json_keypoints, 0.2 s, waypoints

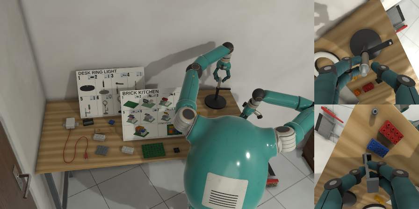R 379 -81 109, 9 18 -98, -86 51 2, 0, tips 0 -8 145, 12 8 146, -12 8 146. L 637 80 199, -1 1 -100, -24 -97 0, 16, tips 0 17 146, 12 -17 146, -12 -16 147. Base. Camera -1043 156 1416, 73 15 -67, 22 -97 3
{"right": {"points": [368.9, -103.2, 226.7, 388.0, -86.3, 109.0, 370.7, -76.2, 109.4], "thumb": [0.0, -7.5, 145.1], "index": [11.5, 7.9, 145.7], "middle": [-11.5, 8.2, 145.7]}, "left": {"points": [637.7, 79.6, 318.6, 632.7, 62.9, 198.5, 641.4, 97.9, 198.7], "thumb": [0.0, 16.7, 145.7], "index": [11.5, -16.6, 146.3], "middle": [-11.5, -16.4, 147.0]}, "base": [0.0, 0.0, 0.000]}

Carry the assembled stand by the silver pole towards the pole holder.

{"right": {"points": [369.0, -103.1, 226.5, 388.0, -86.2, 108.7, 370.7, -76.1, 109.1], "thumb": [0.0, 19.4, 129.0], "index": [11.5, -16.9, 131.7], "middle": [-11.5, -13.9, 133.6]}, "left": {"points": [638.6, 80.2, 318.1, 637.9, 66.5, 198.1, 637.4, 94.7, 198.2], "thumb": [0.0, 11.8, 145.7], "index": [11.5, -12.6, 146.8], "middle": [-11.5, -12.2, 146.8]}, "base": [-0.1, 0.0, 0.000]}
